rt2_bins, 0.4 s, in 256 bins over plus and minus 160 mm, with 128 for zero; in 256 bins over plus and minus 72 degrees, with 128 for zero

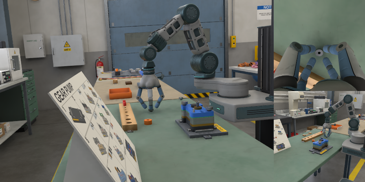R 467 -68 884, 0 0 -100, 13 99 0, 37, tips 0 -28 157, 28 0 158, 0 28 158, -28 0 157. Base. Camera 656 1271 1177, -9 -98 -16, -99 10 -6

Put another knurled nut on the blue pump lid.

0 128 128 117 128 128 128 196 128 128 128 128 128 128 128 128 128 128 128 128 128 128 128
